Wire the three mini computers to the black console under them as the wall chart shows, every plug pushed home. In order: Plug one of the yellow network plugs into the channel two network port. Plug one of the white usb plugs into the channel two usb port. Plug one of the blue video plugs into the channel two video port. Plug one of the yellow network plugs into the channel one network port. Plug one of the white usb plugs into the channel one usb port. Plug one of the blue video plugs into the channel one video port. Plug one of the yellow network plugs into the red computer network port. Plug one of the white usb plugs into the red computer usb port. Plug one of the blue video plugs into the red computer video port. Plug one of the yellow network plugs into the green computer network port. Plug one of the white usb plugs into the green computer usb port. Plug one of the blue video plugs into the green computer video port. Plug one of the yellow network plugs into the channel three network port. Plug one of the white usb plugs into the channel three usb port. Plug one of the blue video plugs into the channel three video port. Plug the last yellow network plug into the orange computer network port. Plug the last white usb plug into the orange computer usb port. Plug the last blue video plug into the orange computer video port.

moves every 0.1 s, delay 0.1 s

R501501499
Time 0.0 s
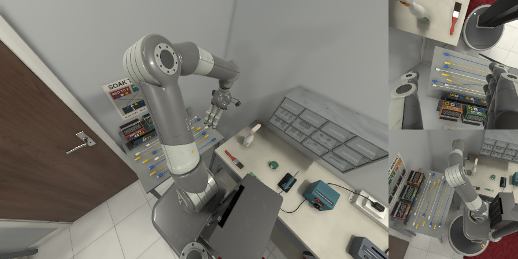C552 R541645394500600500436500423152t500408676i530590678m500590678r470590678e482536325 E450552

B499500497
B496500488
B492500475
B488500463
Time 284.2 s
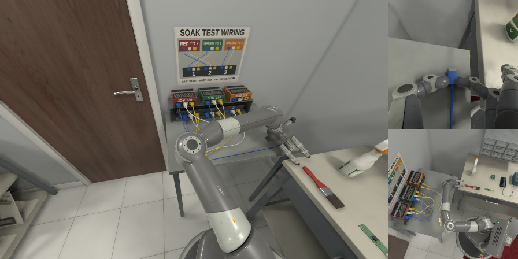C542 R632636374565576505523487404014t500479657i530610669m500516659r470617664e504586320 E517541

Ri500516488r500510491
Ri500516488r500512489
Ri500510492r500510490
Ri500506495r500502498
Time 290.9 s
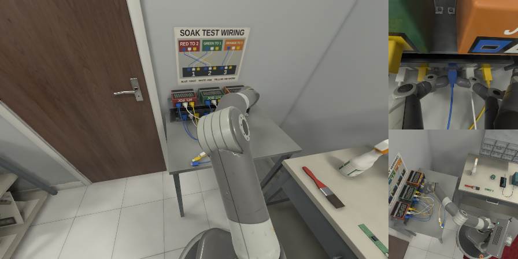C542 R563627436496577563599495513014t500479657i530627655m500516659r470624658e524550304 E517541

R500503507
R500503506
hold
hold
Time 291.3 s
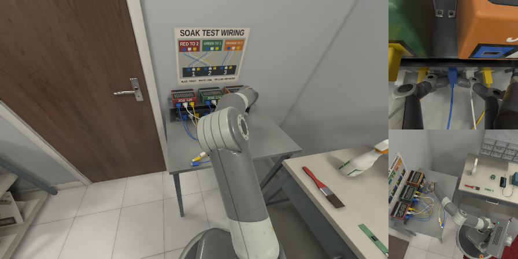C542 R563627438496577563599495513014t500479657i530627655m500516659r470624658e524552306 E517541

hold
R500502503t500495501i500498502m500508501r500501499
Rm500510501
R501501501t500494501m500511501
R502501497t500495501i500499501m500510501r500502498
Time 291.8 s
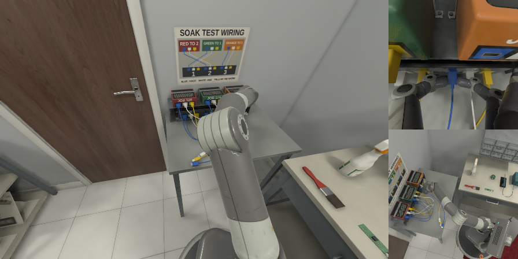C542 R563626439496577563599495513019t500477657i530627655m500519659r470623658e524552305 E517541

R502501496500499500500m500508502
R501501497t500497501
Ri500498502
Ri500498501m500503502
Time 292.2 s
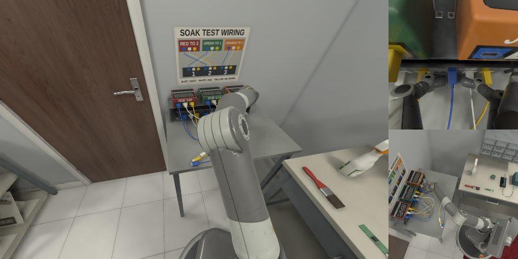C542 R563626438496577563599495513029t500474657i530626656m500526659r470623659e524551305 E517541

Rm500502502
Rt500499501i500498502m500501503
Ri500496503
R500500498t500500501i500497502m500501502
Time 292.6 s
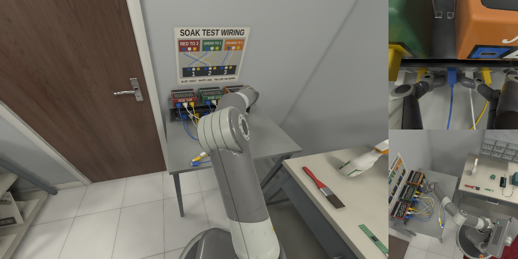C542 R563626438496577563599495513029t500473658i530623658m500525660r470623659e524551305 E517541

R500497497t500501500i500500499m500501501
R501491493i500503497m500500501
R502483488t500502499i500502498m500499500
R503475479i500502498m500498499
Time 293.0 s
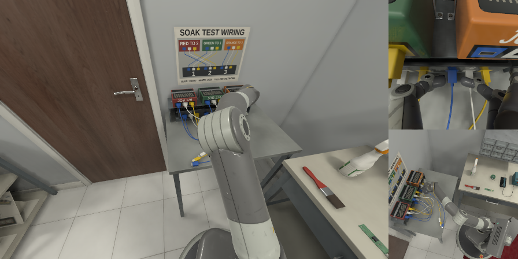C542 R563624437496577563599495513029t500473659i530623658m500526661r470623659e524550303 E517541

R504471472500499500500i500501500m500498499
R503467466500496500500m500498499
R502467463500493500500t500501500
R500468463500489500500e507487479
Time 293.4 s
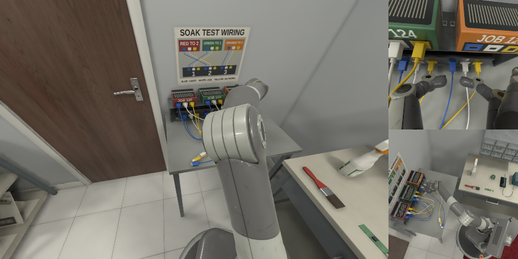C542 R564610423493577564598494517026t500475658i530626656m500524661r470623659e528538286 E517541

R498470466499485500500
R497473469499483500500
R496474471500482500500
R494475471500482500500
